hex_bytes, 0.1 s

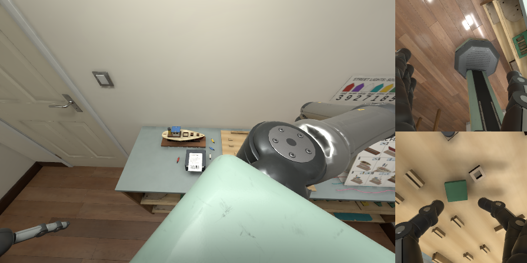R 533 702 464, -2 100 -3, -57 -4 -82, 47, tips 0 -34 145, 23 103 129, 0 31 147, -23 102 130. L -436 464 -13, 0 100 0, 63 0 78, 126, tips 0 76 145, 23 -74 147, 0 -74 147, -23 -74 147. Base. Head -51 49. Camera 767, 0 75 66, 100 0 0

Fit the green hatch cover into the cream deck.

8147FC7FB8008008009FD800800800800800800800800800800800800800800800800800800000800800800800800800800800800800800800800800800800800
